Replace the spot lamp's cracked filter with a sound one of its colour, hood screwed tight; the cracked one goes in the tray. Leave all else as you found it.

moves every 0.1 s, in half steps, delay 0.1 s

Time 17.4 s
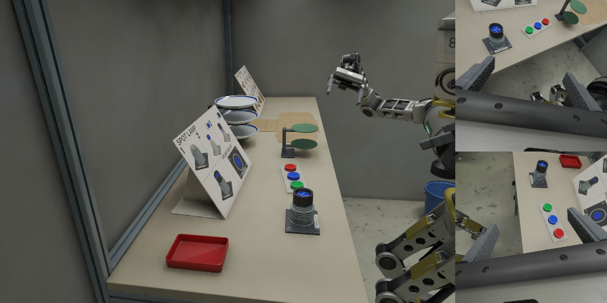C523 R607580555465554424408465517110e664608619 L618574428451557566578494562110e666610379

hold
B505500495
B517500482
B529499470
B533499467
L497500503 B524499476
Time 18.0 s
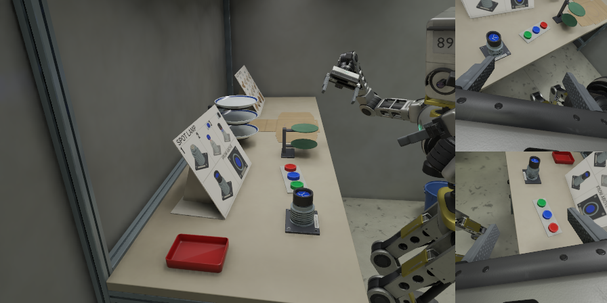C523 R603580563460554426409465523110e664608622 L607574436455557569582494558110e654610383

hold
hold
hold
hold
hold
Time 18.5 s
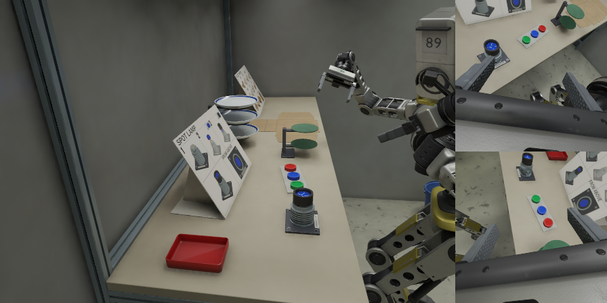C523 R601580567458554427410465525110e664608626 L601573441458557570583494555110e644610387

L501500499
hold
hold
hold
L487512505493502499500
L471524511483506498495
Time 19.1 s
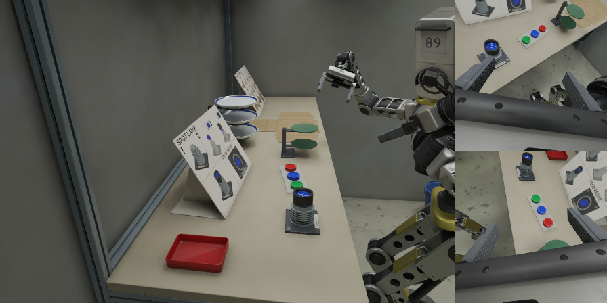C523 R601580567458554427410465525110e664608626 L601573440458557570583494555110e644610387

L452538518473510496500
L441548521467512494496
L435552521464512494500
L435552521464512494497
L435552521464514491500
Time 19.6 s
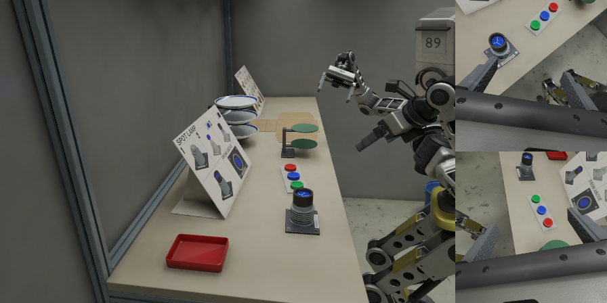C523 R601580567458554427410465525110e664608626 L589584445466574557588503548101e635604386

L435552521464516491497
L435550521464516491500
L437550520466516490496
L437548520467516488500
L438548518469516489497
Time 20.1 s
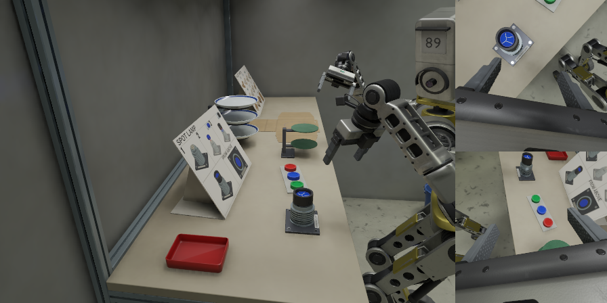C523 R601580568458554427410465525110e664608626 L571598451480592534594508532091e616596391

L445542517473516491500
L454536514477514489500
Re499500501 L456534514479512491497e451490534
L454546517477512489500e457488534
L452554515477514489500e461488535
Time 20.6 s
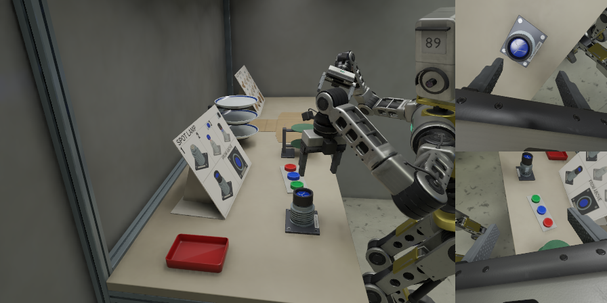C523 R601580567458554427410465525110e664608626 L557609455494599512598504517085e598595402

L466554509484510490500e472502523
L482538505493506496500e489508509
L496522502e499504501
L499508501499500501500
L500500500
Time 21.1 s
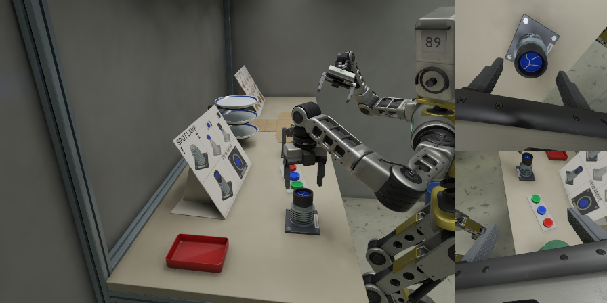C523 R601580567458554427410465525110e664608626 L550620458501600500600499509085e592594407

hold
hold
hold
L500512500500500500497
L500526500500500500495
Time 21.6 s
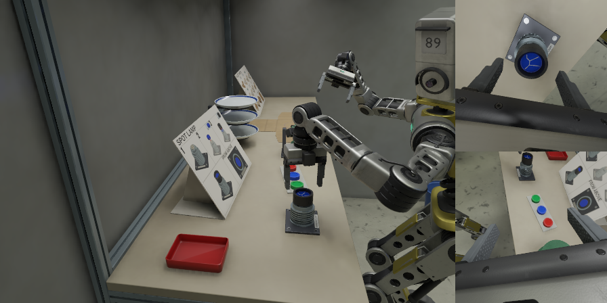C523 R601580568458554427410465525110e664608626 L550620458500600500600500509085e592594407

L501540499
L501546499
L500540500
L500526500501500499500
L500512500
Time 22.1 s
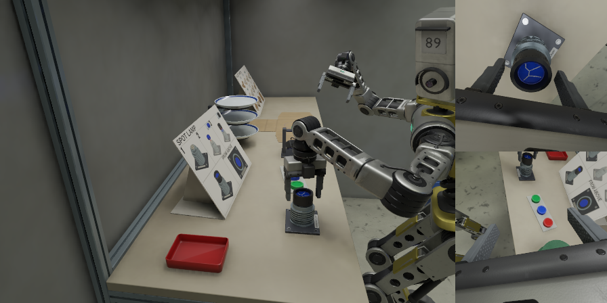C523 R601580567458554427410465525110e664608626 L550630458500600500600500509080e594597405

hold
hold
L500500500500500500460
L500500500500500500460
L500500500500500500460
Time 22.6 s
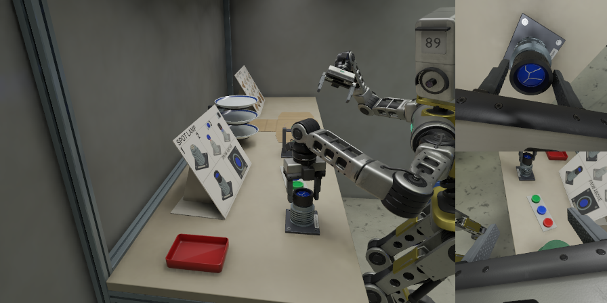C523 R601580567458554427410465525110e664608626 L550631458501600500600499509058e594597405

L500500500500500500490
L500500500500500500490
L500500500500500500490
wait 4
L500500500500454500500
L500500500500410500500
L500500500500390500500
L500500500500390500500
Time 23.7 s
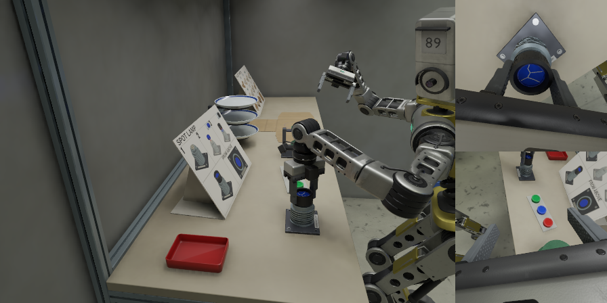C523 R601580568458554427410465525110e664608626 L550631458500600501587499549057e594597405

L500500500500388500500
L500500500499388499500
L500500500499390499500
L500500500499390499500e501494501
L500500500499390499500
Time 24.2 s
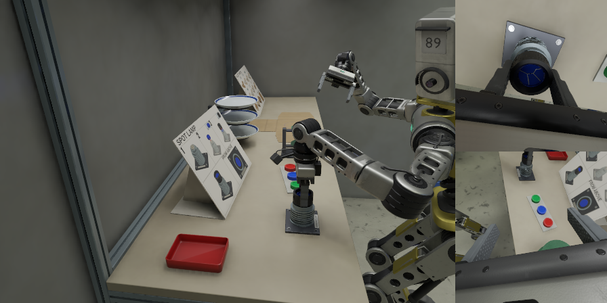C523 R601580567458554427410465525110e664608626 L550631458500600501504499600057e594597404

L500500500499390499500
L500500500500390497500
L500500500500388497500
L500500500500388497500
L500500500500390497500
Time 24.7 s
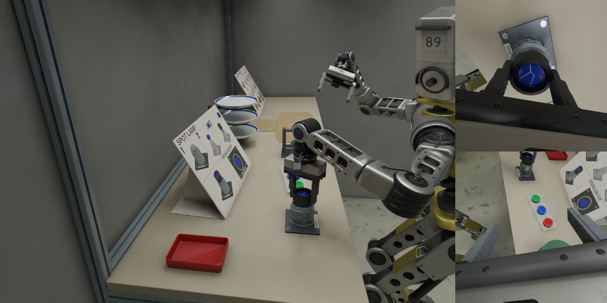C523 R601580568458554427410465525110e664608626 L550631458500600501417499556057e594597404

L500500500500390497500
L500500500500394497500
L501500499500420497500
L501500499500450497510
L501500499500476497500
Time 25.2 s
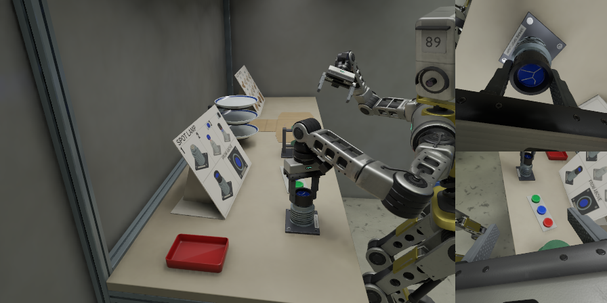C523 R601580568458554427410465525110e664608626 L550631458499600500404499473057e594597404

hold
L499500501501498499500
L499500501500508500500
Re501500501 L500500500500546500500e501492499
L500500500500588500500
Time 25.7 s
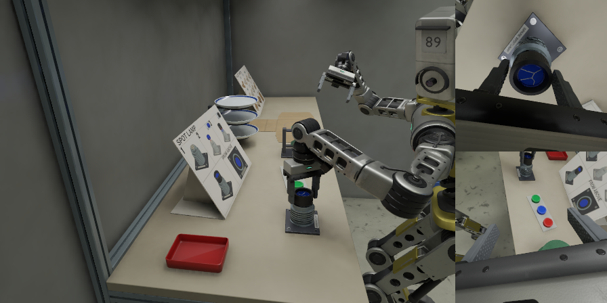C523 R601580567458554427410465525110e664608626 L550631458500600500402500479067e594597405

L500498500501610501500
L500500500500614500500
L500500500500612500500
L500500500500612500500
L500500500501614501500
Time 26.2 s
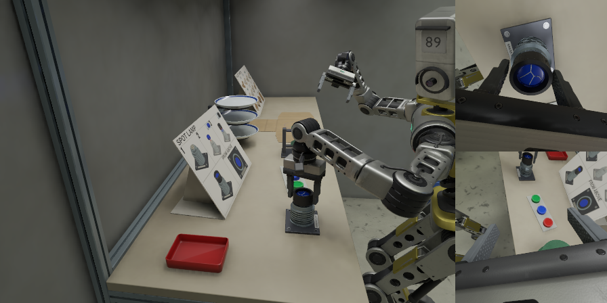C523 R601580568458554427410465525110e664607626 L550631458500600500424500565067e594597405

L500500500501614501500
L500500500500614500500
L500500500500614500500
L500500500501612501500
L500500500501612501500
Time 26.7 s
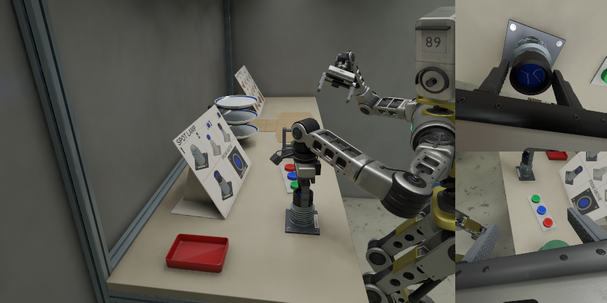C523 R601580568458554427410465525110e664607626 L550631458501600501519499598067e594597405

Re501500501 L500500500500614503500e501494499
L500500500500614500500
L500500500500614500500
L500502500500614500500
L500500500501612501500
